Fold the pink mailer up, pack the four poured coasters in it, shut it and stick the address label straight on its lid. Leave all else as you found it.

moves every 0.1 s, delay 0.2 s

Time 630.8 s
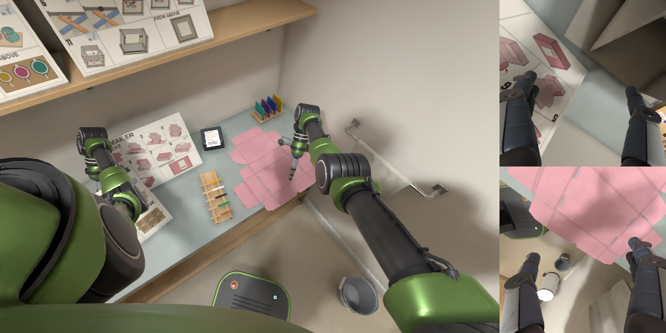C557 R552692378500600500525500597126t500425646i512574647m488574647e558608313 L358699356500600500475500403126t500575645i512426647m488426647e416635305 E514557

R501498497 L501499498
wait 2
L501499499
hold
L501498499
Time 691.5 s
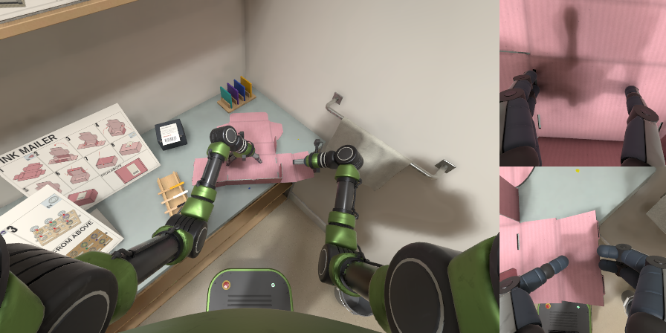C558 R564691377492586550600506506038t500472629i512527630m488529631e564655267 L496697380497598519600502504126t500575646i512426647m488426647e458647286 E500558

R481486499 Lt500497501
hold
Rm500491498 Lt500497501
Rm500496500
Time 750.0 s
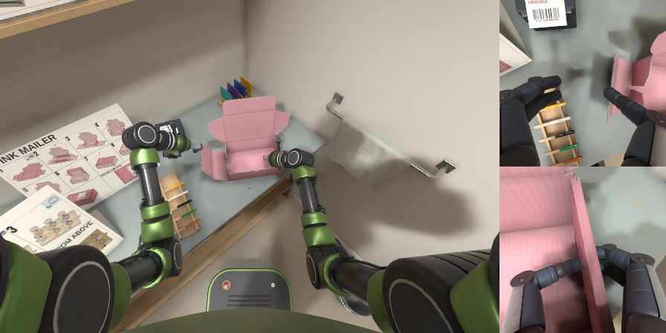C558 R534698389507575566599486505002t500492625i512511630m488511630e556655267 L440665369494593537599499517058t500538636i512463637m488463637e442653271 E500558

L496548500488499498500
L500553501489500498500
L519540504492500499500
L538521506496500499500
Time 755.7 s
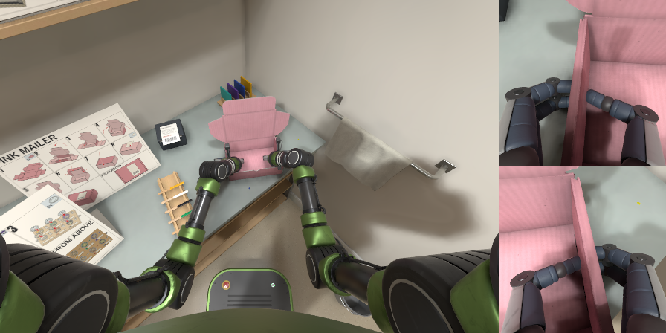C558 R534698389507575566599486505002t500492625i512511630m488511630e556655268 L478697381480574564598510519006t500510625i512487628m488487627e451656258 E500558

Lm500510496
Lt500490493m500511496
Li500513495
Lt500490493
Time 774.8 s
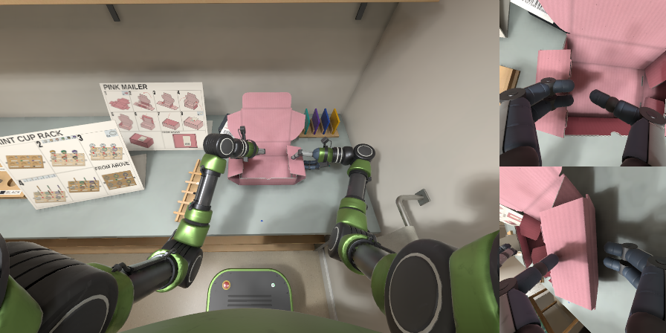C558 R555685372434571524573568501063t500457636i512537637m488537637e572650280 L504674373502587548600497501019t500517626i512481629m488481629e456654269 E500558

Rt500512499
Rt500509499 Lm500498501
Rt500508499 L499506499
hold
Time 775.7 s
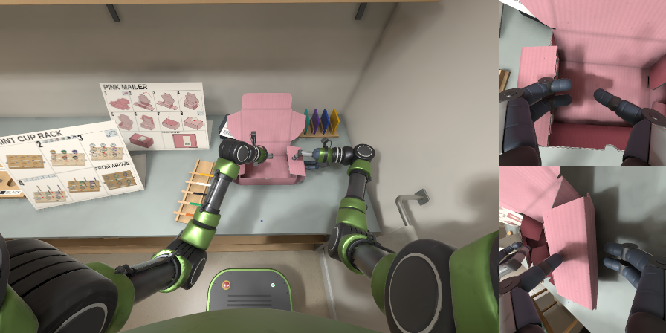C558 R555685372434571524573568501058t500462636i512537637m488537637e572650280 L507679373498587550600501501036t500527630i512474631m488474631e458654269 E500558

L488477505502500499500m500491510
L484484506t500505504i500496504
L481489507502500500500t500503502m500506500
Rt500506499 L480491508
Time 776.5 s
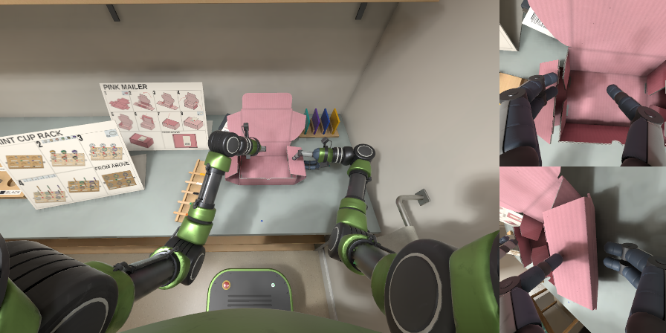C558 R555685372434571524574568501057t500463636i512537637m488537637e572650279 L500670377499585552600500502073t500545645i512456647m488455647e456653271 E500558

Rt500505500 L481504511
L483512511
L485519510
L484520508
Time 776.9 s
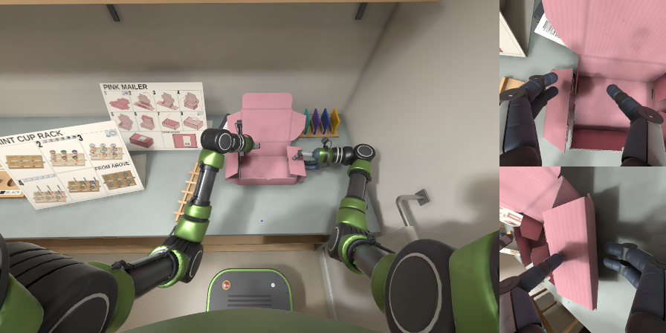C558 R555685372434571524574568501057t500463636i512537637m488537637e572650279 L494670380499585553600500502073t500545645i512456647m488455647e455653272 E500558

L479516506
L475509505
L472504505
L475502507
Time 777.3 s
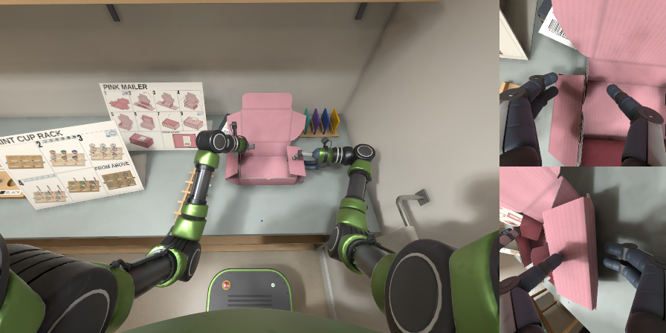C558 R555685372434571524574568501058t500462636i512537637m488537637e572650279 L489676382499585553600500502073t500545645i512456647m488455647e453653272 E500558

L481501510
Rt500505500 L489500508
hold
Rt500505499 L498499502
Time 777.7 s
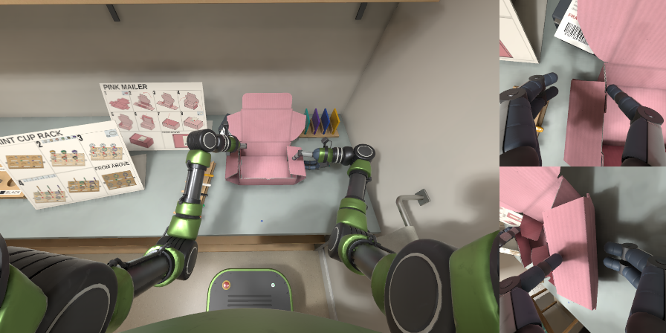C558 R556685372434571524574568501058t500462636i512537637m488537637e572650279 L481677385499585553600500502073t500545646i512456647m488455647e452653273 E500558

Rt500505499
hold
hold
L500502501
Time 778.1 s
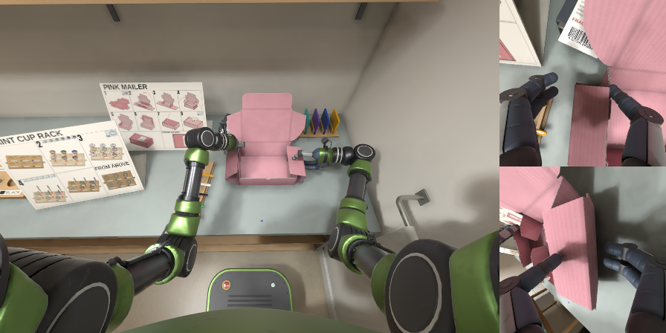C558 R555685372434571524574568501058t500462636i512537637m488537637e572650279 L480677386499585553600500502073t500545646i512456647m488455647e452653274 E500558

R499501499 L500504501
L501506501
L500505500
L500505497
L500506494
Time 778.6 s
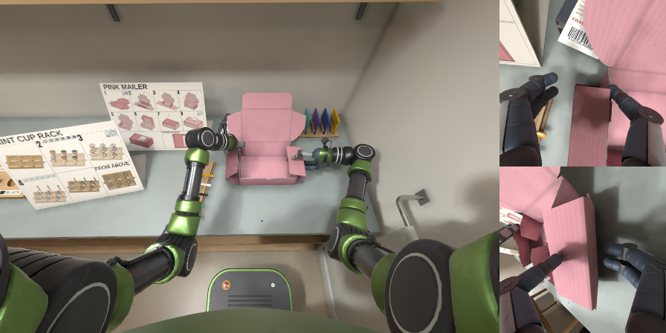C558 R555685372434571524574568501058t500462636i512537637m488537637e572650279 L481677387499585553600500502073t500545645i512456647m488455647e452653274 E500558

Rt500504500 L500506491
L500507488
L499507487
Rt500502500 L499508486
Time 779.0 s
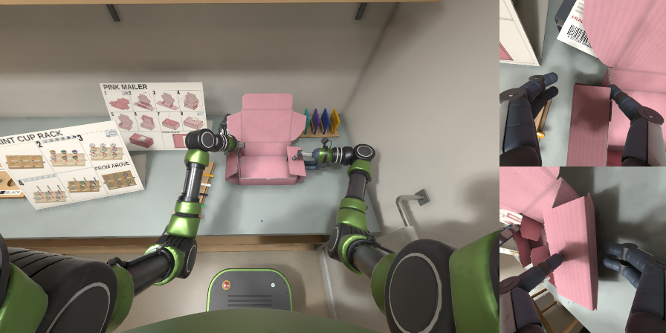C558 R555685372434572524574567501056t500464636i512537637m488537637e572650279 L481678385500584554600499502073t500545645i512456647m488455647e451653272 E500558

Rt500501500 L499509486
Rt500499500 L499510487
R500499500 L499510488
Rt500498500 L499510489
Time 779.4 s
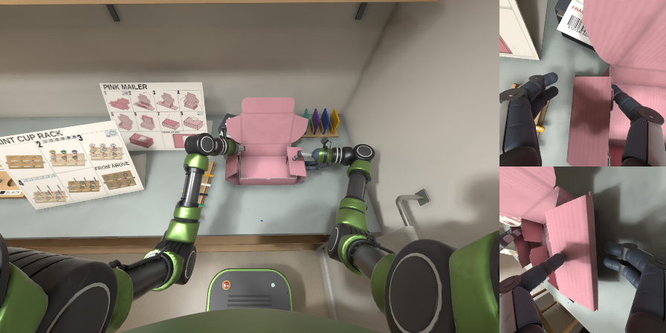C558 R555686372435572524574567501055t500465636i512537637m488537637e572650279 L481679382500584554600499502073t500545645i512456647m488455647e451654268 E500558

Rt500497500
hold
hold
hold
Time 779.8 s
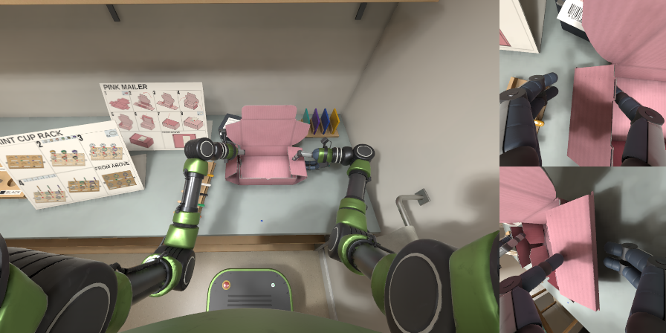C558 R555686372435572524574567501057t500463636i512537637m488537637e572650280 L481681379501584554600499501073t500545645i512456647m488455647e451655266 E500558

hold
Lt500500501
hold
R499499500
Lt500500501
hold
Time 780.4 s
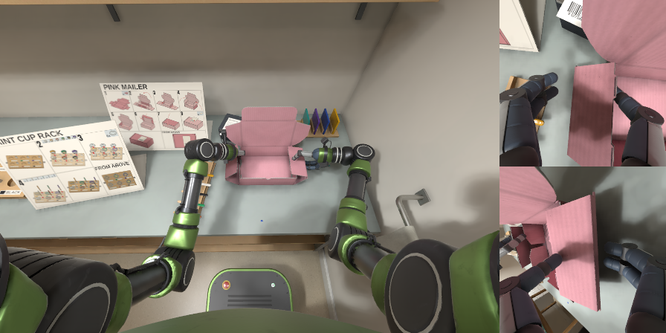C558 R555686372435572524574567501058t500462636i512537637m488537637e572650280 L481681379501584554600498501073t500546646i512456647m488455647e451655266 E500558

hold
R498497499500499498500
R496495498500499496500
R491493498500499494500
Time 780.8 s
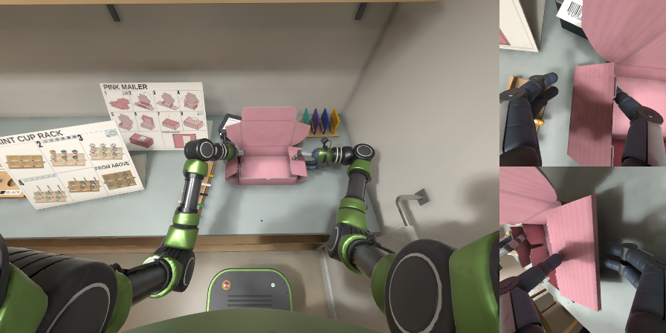C558 R555685372435572524574567501058t500462636i512537637m488537637e572650280 L481681379501584554600498501073t500546646i512456647m488455647e451655266 E500558

R487493498500500493500
R484495499500500492500
R482497499500500492500
R482499499500500491500 Lt500499500
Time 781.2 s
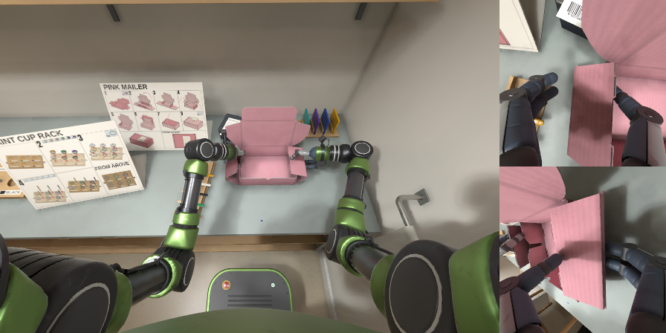C558 R552684372440576523579561502058t500462636i512537637m488537637e570651278 L481681379501584554600498501073t500546646i512456647m488455647e451655266 E500558

R482501500500500491500m500499500
R484503499500500493500
R486504499500500495500
R491503499
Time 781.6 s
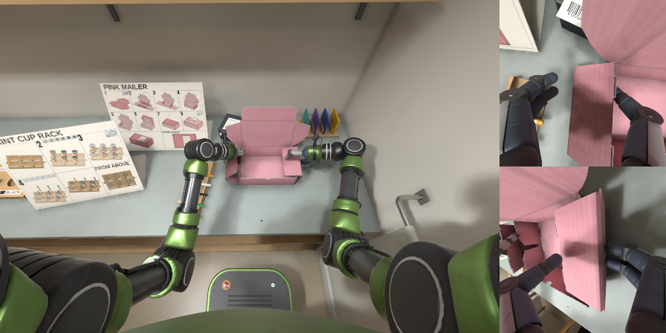C558 R547684372447582523584554501058t500462636i512537637m488538637e567652277 L481681379501584554600498501073t500545645i512456647m488455647e451655266 E500558

hold
R498501500m500498500
hold
hold
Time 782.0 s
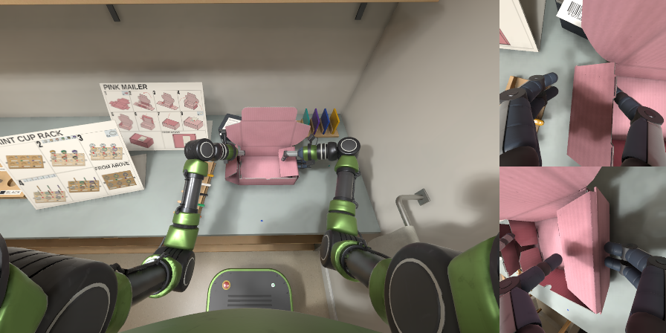C558 R545685372449583523586552502058t500462636i512537637m488538637e566652276 L481681379501584554600498501072t500545645i512456647m488455647e451655266 E500558

R497505501502501493500t500508493i500491493m500499500
R496509502505503487500t500512493i500488493
R495511502509504481500i500489494
R496511503512505478500t500509498i500504503
R498510503514505477500t500501500i500499500
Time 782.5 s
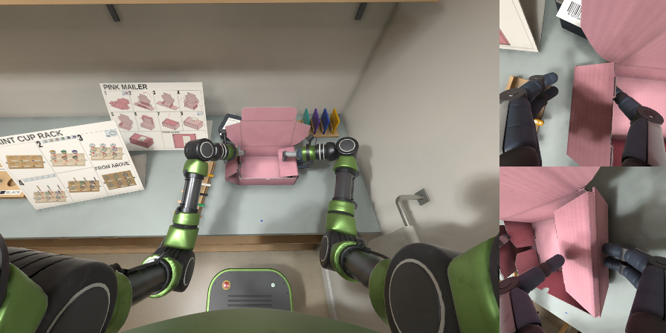C558 R545687372456586526589545502046t500471630i512530632m488537637e564653273 L481681379501584554600498501072t500545645i512456647m488455647e451655266 E500558

R499511504515504476500t500502498i500495497m500496499 Lt500501501
R501511504516504478500t500500499i500492495
R502510504517503481500t500501499
R503509503518502483500t500503499i500495498m500497498
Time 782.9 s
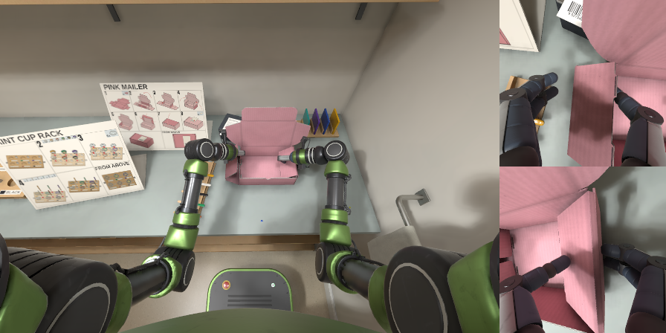C558 R545690374479589540598522502040t500475629i512529631m488535637e561655266 L481681379501584554600498501073t500545646i512456647m488455647e451655266 E500558

R503508503518501485500m500497498
R504507503516501489500t500504499i500497500m500497498 Lt500499500
R504506502512501494500t500504499i500496500m500497498
R504506501510500498500i500496500m500497498
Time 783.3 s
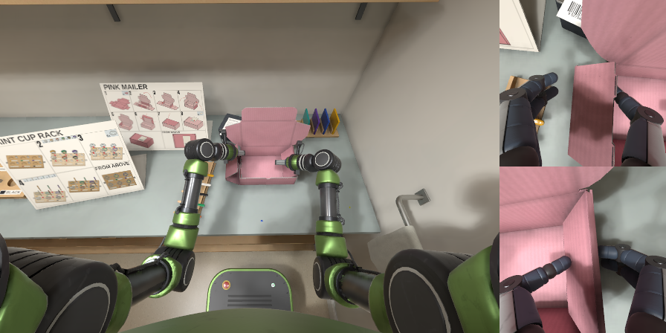C558 R546693376496582557600503502034t500477627i512525629m488531635e559656258 L481681379501584554600498501074t500546646i512456647m488455647e451655266 E500558

R504505501508500499500t500504499i500495499m500497497
R503504500506500500500t500504500m500496497
Rt500507499i500494499m500495496
R501502500502500498500t500507498i500494499m500495497
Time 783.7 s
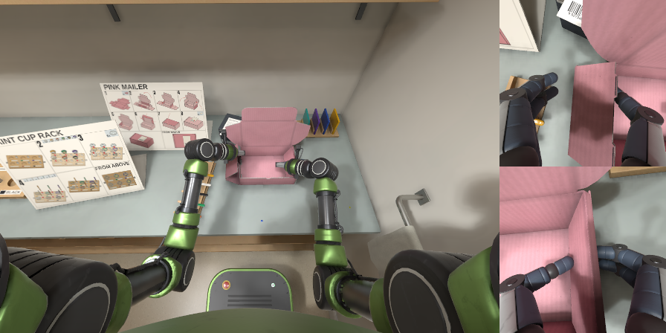C558 R548694376499576566600500502026t500481627i512521629m488528632e559657254 L481681379501585553600498501073t500546645i512456647m488455647e451655266 E500558

R500503500501500496500t500507498i500494499m500495498
R500503500t500506498i500493499m500495499
Rt500506498i500493499m500495499
Rt500505498i500492498m500495499
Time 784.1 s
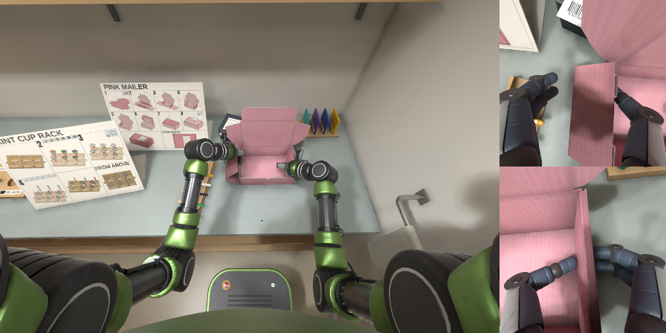C558 R548695376501574567600498502015t500487626i512517628m488523629e559657253 L481681379501585553600498501073t500545645i512456647m488455647e451655266 E500558

Rt500506499i500491498m500495499
Rt500504499i500492498
Rt500501501i500494499m500500501
Rt500498502i500495500m500502501
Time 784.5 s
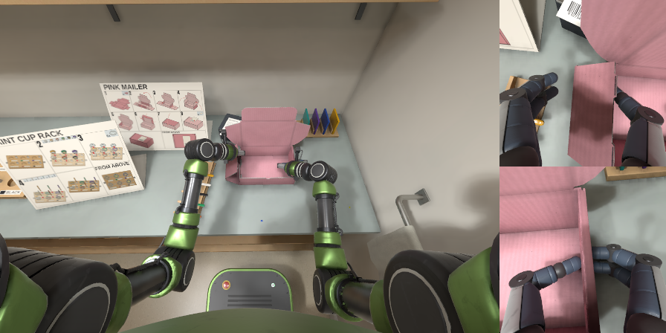C558 R548695377502574567600496501007t500492625i512515628m488517628e559657253 L481681379501584553600499501073t500545645i512456647m488455647e451655266 E500558

Rt500499501i500494499 Lt500499501
R500502500500499499500t500506497i500489496m500496498
R501502500500499498500t500509494i500487494m500494497
R501502500499500497500t500510494i500486494m500493497
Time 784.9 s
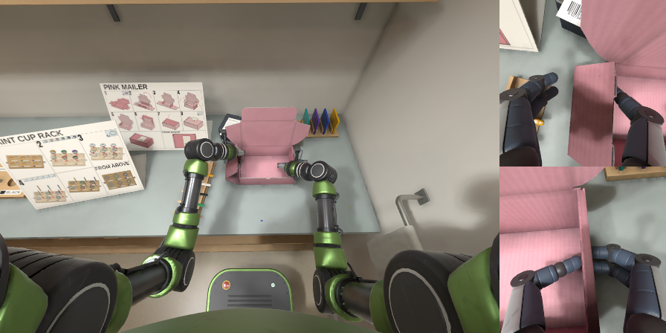C558 R548695377502574567600496501009t500491627i512515629m488518629e559657253 L481681379501584554600499501073t500545646i512456647m488455647e451655266 E500558

R501502500500500496500i500486494m500494498
Rt500510495i500485494
R500502500500499498500t500510494
Rt500511493i500484493m500495498
